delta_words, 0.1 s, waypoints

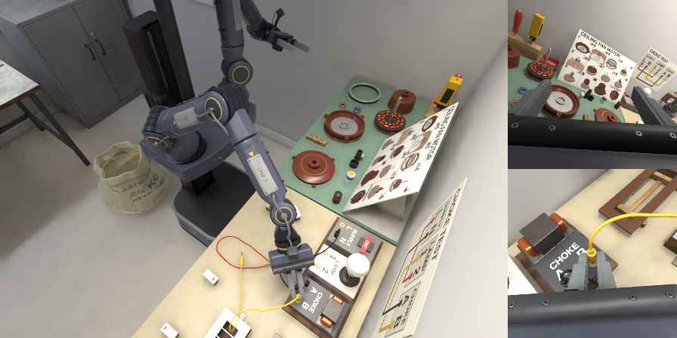R 82 800 199, 16 66 -73, -98 1 -20, 11. L 154 594 1066, 72 7 -69, -60 -43 -67, 110. Base. Camera 876, -3 79 61, 100 4 0

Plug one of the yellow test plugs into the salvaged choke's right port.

R down 4 cw 1 close 11 L right 0 tipaway 0 B500500500
